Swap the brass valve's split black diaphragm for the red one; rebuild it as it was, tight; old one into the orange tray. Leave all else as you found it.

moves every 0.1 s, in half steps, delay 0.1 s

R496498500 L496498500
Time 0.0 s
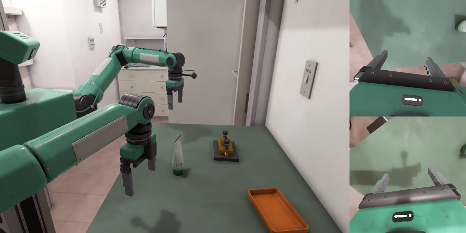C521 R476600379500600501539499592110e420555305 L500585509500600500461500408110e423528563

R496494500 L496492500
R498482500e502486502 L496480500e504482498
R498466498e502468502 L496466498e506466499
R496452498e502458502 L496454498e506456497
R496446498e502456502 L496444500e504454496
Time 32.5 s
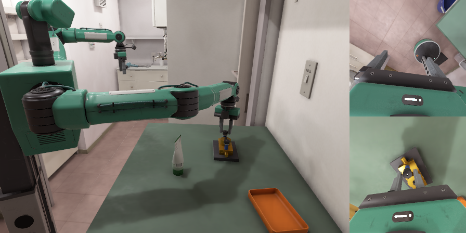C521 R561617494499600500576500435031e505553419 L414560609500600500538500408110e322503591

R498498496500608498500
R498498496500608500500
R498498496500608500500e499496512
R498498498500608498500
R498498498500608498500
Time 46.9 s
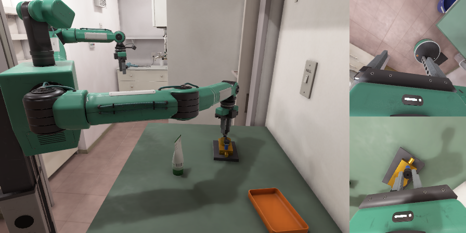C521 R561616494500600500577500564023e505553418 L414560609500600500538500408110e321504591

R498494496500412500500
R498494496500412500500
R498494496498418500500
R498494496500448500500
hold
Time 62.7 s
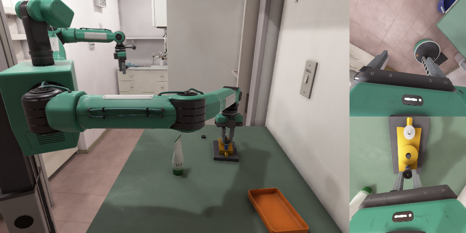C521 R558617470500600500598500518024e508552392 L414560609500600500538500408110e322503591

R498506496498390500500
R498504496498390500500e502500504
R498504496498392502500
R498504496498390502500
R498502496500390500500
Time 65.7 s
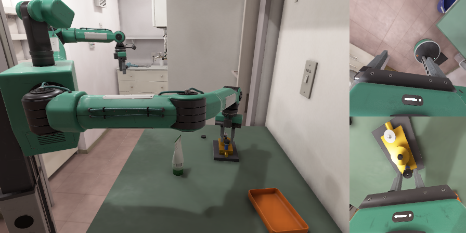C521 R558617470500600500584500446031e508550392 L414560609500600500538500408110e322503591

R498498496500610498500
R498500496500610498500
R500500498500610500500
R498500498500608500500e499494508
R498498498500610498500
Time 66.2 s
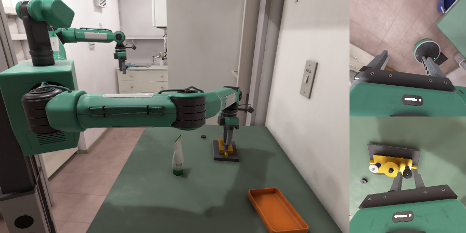C521 R558617470500600500507500400031e508550392 L414560609500600500538500408110e322503591

R498496498500610498500
R498498496500608500500
R498498496500600500500
R498498496500564500500
hold
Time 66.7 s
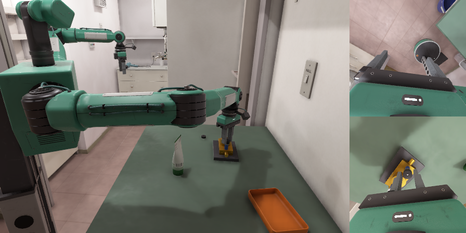C521 R558617470500600500419500442031e508548393 L414560609500600500538500408110e322503591

hold
R498498498500500500468
hold
hold
hold
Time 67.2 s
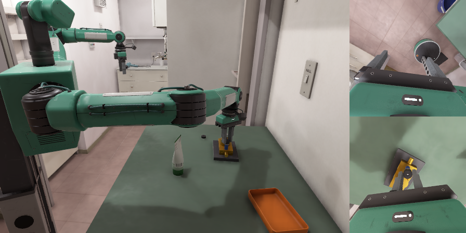C521 R558617470499600500413499450025e508548393 L414560609500600500538500408110e322503591

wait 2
R498498496500454500500
R498498496500408500500
R498498496500394500500
R498498496500392500500
R498498496500392502500
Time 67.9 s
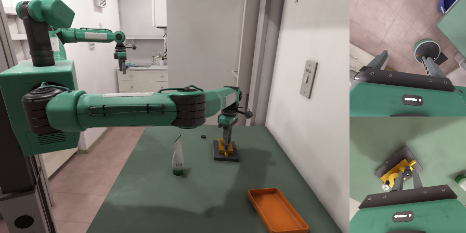C521 R558617470500600500460500408025e508550392 L414560609500600500538500408110e322503591

R498498496500392502500e501498510
R498498496500392502500
R498498496500392502500
R498498496500392502500
R498498496498392502500
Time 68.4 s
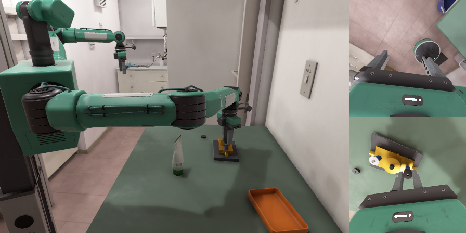C521 R558617470500600500550500413025e508550392 L414560609500600500538500408110e322503591

R498498496498392502500
R498498496498392502500
R498498496500392502500
R498498496500392502500
R498498496500392502500
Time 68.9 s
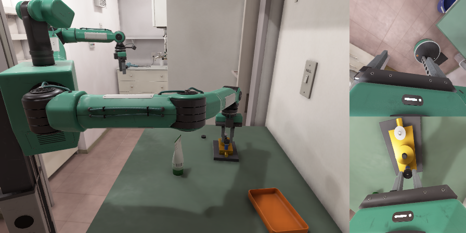C521 R558617470500600500600500508025e508551392 L414560609500600500538500408110e322503591

R498498496500392502500
R498498496498392502500
R498498496498392502500
R498498496498392502500e501498510
R498498496498392502500
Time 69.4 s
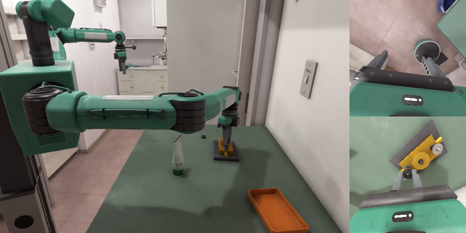C521 R558617470501600501546499589025e508552391 L414560609500600500538500408110e322503591

R498498496498390502500
R498498496498392500500
R498498496498392500500
R498498496498398500500
R498498496498432500500
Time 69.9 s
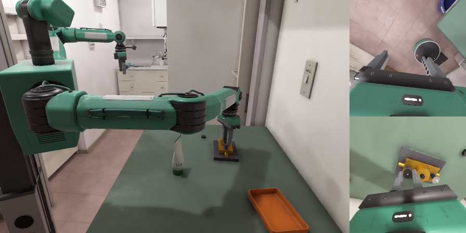C521 R558617470500600501456499590025e508552391 L414560609500600500538500408110e322503591

R498498496498468500510
R498500496498490500507
hold
R498498498498500500500
R498496498498506500500
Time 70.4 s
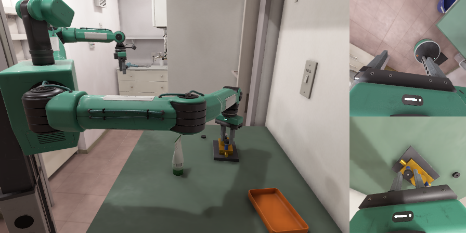C521 R558617470500600501430499571032e508553391 L414560609500600500538500408110e322503591

R498498498500546498500
R500498498500588498500
R498498496500604500500e501496508
R498498498500608500500
R498498498500610498500
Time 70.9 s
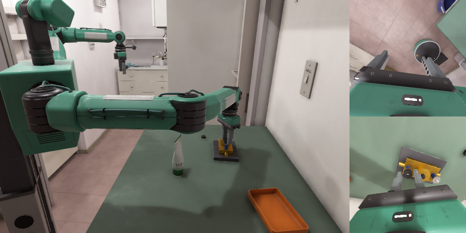C521 R558617470500600500486500599032e508552392 L414560609500600500538500408110e322503591

R498498496500608498500
R498498496502608498500
R498498496502608500500
R498500496500610500500e501496508 Le506498501
R498500498500610498500
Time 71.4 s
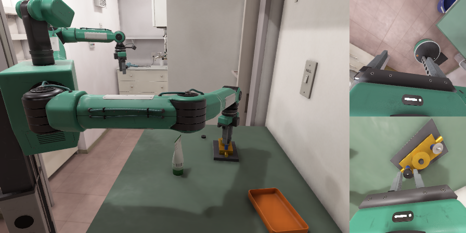C521 R558617470500600500571500571032e508552392 L414560609500600500538500408110e322503591

R498498498500608498500
R498496496500608500500
R498498498500608500500
R498498498500608498500
R498498496500610498500e500494504 Le506498501
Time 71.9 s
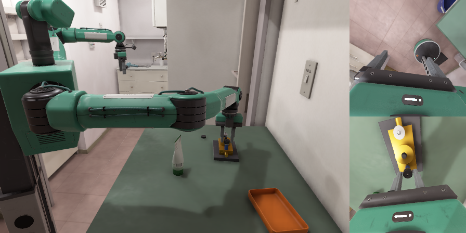C521 R558617470499600499594500465032e508551392 L414560609500600500538500408110e322503591

R500498496500610498500
R498498498500608498500
R498500498500608498500
R498498496502610498500
R498498496502610500500
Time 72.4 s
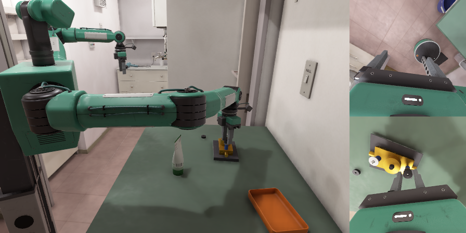C521 R558617470500600499518499402032e508550392 L414560609500600500538500408110e322503590

R498498498500608500500
R498500498500608500500e499492508
R498498498500608498500
R498496498500602498500
R498498498500564500500
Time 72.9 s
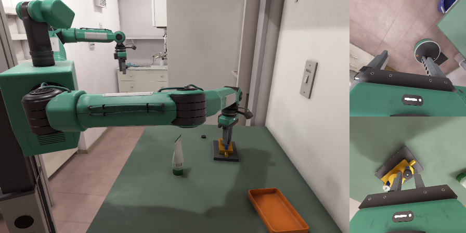C521 R558617470500600500425500434032e508548392 L414560609500600500538500408110e322503590

hold
hold
R498498496500500500468
hold
hold
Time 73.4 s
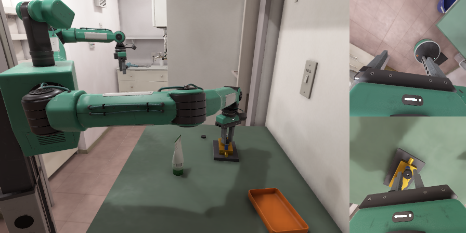C521 R558617470500600500414500449024e508548392 L414560609500600500538500408110e322503590

hold
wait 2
R498498498500454500500
R498496498500408500500
R498498496500394500500
R498498496500392502500
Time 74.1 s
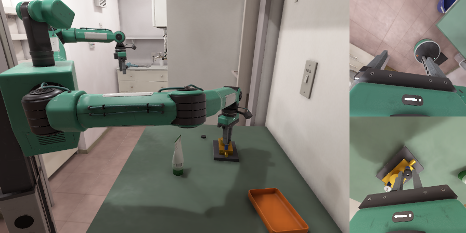C521 R558617470500600500444500417024e508549392 L414560609500600500538500408110e322503590

R498498496500392502500
R498498496500392502500
R498498496500394502500
R498498496500394502500
R498498496500392500500e501496508
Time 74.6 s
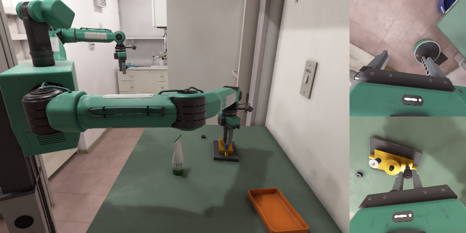C521 R558617470500600500541500409024e508550392 L414560609500600500538500408110e322503590

R498498496500392500500
R498498496498392500500
R498498496498392500500
R498498496500392502500
R498498496500392502500
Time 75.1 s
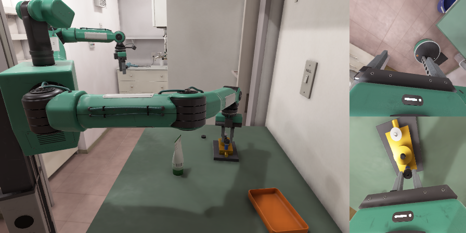C521 R558617470500600500600500498024e508551392 L414560609500600500538500408110e322503590

R498498496498392502500
R498498496498394502500
R498498496498392502500
R498498496498392502500
R498498496498392502500
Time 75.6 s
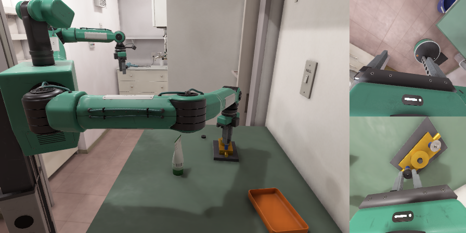C521 R558617470501600501562499578024e508552391 L414560609500600500538500408110e322503590

R498498496498392502500
R498498496498392502500
R498498496498392500500
R498498496498392500500e501496512 Le506498501
R498498496496398500500
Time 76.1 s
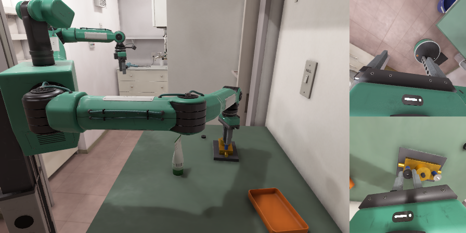C521 R558617470500600501466499594024e508553391 L414560609500600500538500408110e322503590

R498498496498430500500
R498498496498468500510
R498498496498490498507
hold
hold
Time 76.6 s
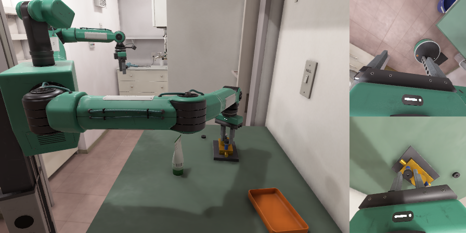C521 R558617470500600500429500571031e508552391 L414560609500600500538500408110e322503590

R500498498500508500500
R500498498500544500500
R498498498500586500500
R498498498500604500500
R498498496500608500500
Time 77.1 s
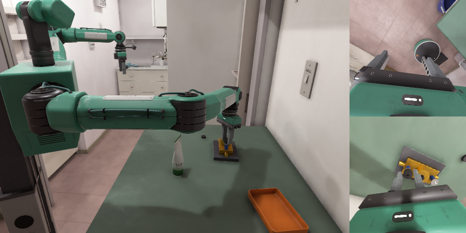C521 R558617470500600500466500594031e508552392 L414560609500600500538500408110e322503590

R498498496500610498500
R498498496500608498500
R498498498502608498500e500496504
R498498498502608498500 Le505506507
R498498498500608500500
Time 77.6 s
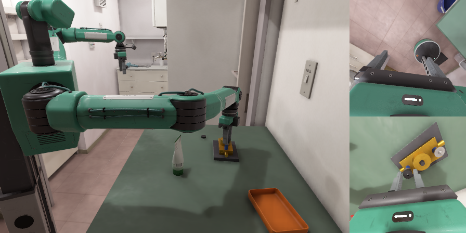C521 R558617470500600500563500578031e508552392 L414560609500600500538500408110e322503590

R498498496500608500500
R498498496500608498500
R498498496500608498500
R498498498502608500500e499494506
R498498498502610500500
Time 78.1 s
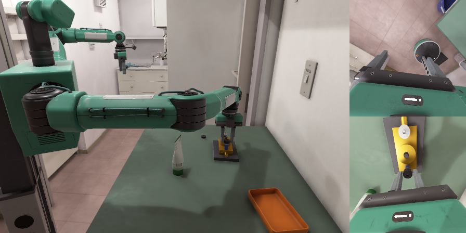C521 R558617470500600499599500487031e508551392 L414560609500600500538500408110e322504591

R498498498500610498500
R498500498500608498500
R498498496500608500500
R498498496500608500500
R498498498500608498500
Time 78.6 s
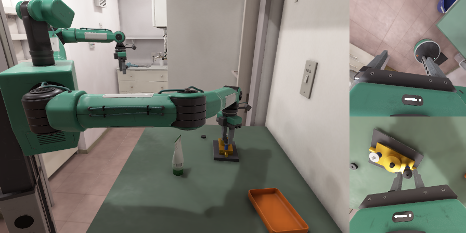C521 R558617470499600500539500408031e508550392 L414560609500600500538500408110e322504591

R498498498500608498500
R498498496500608500500e499496506
R498498496500610500500
R498498498500608500500
R498498498500600498500
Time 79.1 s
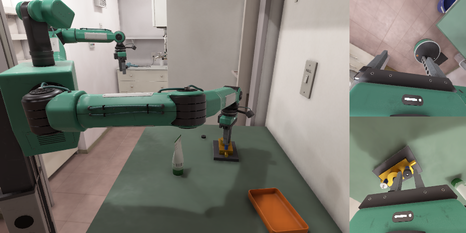C521 R558617470500600500442500419031e508549392 L414560609500600500538500408110e322504591

R500498498500564498500
hold
R498498496
R498498496500500500469
hold
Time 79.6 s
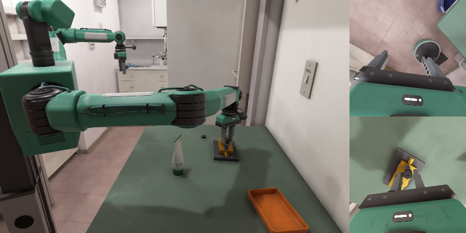C521 R558617470500600500415500447031e508549392 L414560609500600500538500408110e322504591

hold
hold
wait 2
R498498498500454500500
R498498498500410502500
R498498498500394502500e499504506
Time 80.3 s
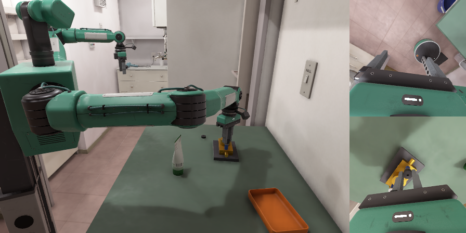C521 R558617470500600500430500428023e508549392 L414560609500600500538500408110e322504591

R498498498500394502500
R496498496500392502500
R496498496500392502500
R496498496498394502500
R496498496498394502500
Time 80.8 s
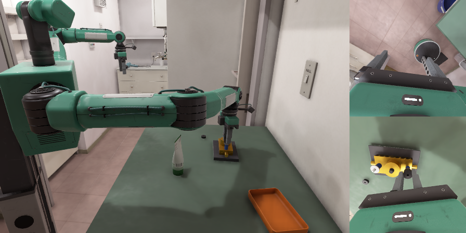C521 R558617470500600501533501406023e508550392 L414560609500600500538500408110e322504591

R496498496498392502500
R498498496498392500500e501496512
R498498496496392500500
R498498496496392500500
R498498496498392500500
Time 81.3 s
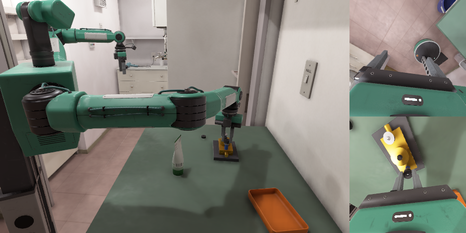C521 R558617470500600500595501469023e508550392 L414560609500600500538500408110e321504591

R499498494498392500500
R499498494498394500500
R499498494498392500500
R498498496500392500500
R500498496500394500500
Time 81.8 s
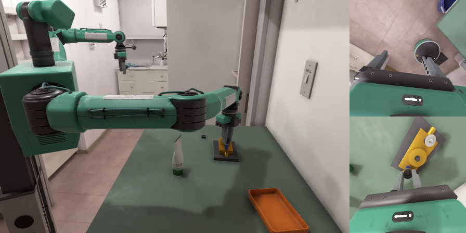C521 R558617470500600500576500565023e508551392 L414560609500600500538500408110e322504591

R500498496500394500500
R500498496500392500500
R500498496500392500500e500500504
R500498496500392500500
R500498496500394500500
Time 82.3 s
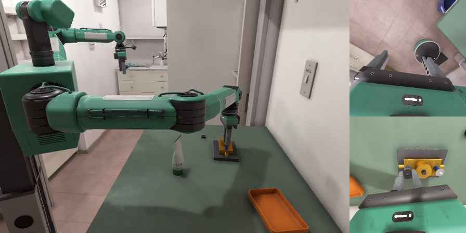C521 R558617470500600500475500597023e508552392 L414560609500600500538500408110e322504591

R500498496500400500500
R500498496500432500500
R500498496500468500510
R500498498500490500508
R498500498
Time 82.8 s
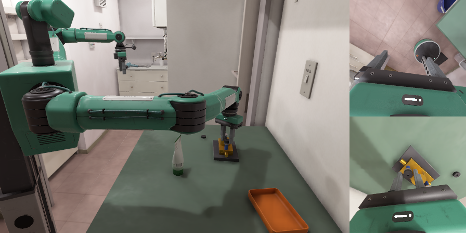C521 R558617470500600500430500571033e508553391 L414560609500600500538500408110e322504591

hold
R496498498500508500500
R498498498500544500500
R498498498500584500500
R498498498500604500500e501496506
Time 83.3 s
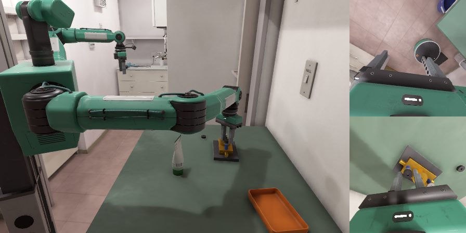C521 R558617470500600500456500590031e508553392 L414560609500600500538500408110e322504591

R498498496500608498500
R498498496500608498500
R498498496502608500500
R498498498502608500500
R498498498500608498500e501494508 Le506498501
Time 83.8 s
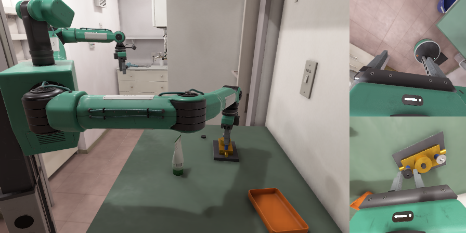C521 R558617470500600500545500589031e508552392 L414560609500600500538500408110e322503591

R498498498500608498500
R498498496500608498500
R498498496500608500500
R498498496500608500500
R498498498500608498500
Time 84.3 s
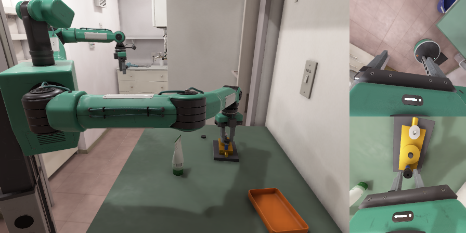C521 R558617470500600499600500498031e508551392 L414560609500600500538500408110e322503591

R498498498500608498500
R498498498502608498500e500494504
R498498496502608498500
R498498496500608500500
R498498498500608500500
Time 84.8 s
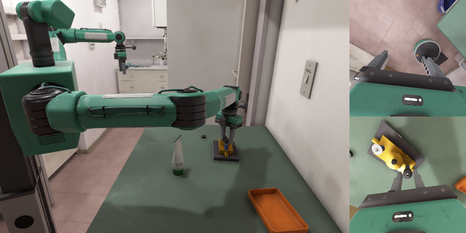C521 R558617470500600500550500414031e508550392 L414560609500600500538500408110e322504591

R500498498500606498500
R500498496500606498500
R498498496500608500500
R498498498502608500500
R498498498500608498500e499492506
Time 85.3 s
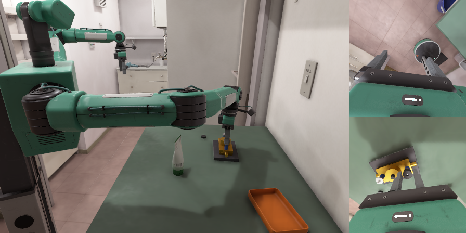C521 R558617470500600500453500412031e508549392 L414560609500600500538500408110e322504591

R498498496500600498500
R498498498500562500500
R498500496500522500500
hold
R498498496500500500469
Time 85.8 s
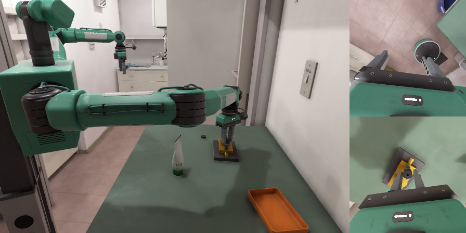C521 R558617470500600500417500444031e508548392 L414560609500600500538500408110e322503591

hold
hold
hold
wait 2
R498498498500454500500
R498498498500410502500
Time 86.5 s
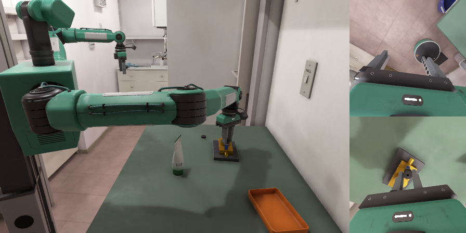C521 R558617470500600500420500440024e508548392 L414560609500600500538500408110e322503591

R498498498500396502500
R496498498500394502500
R496498498500394502500
R496498496500394502500
R496498496500392502500
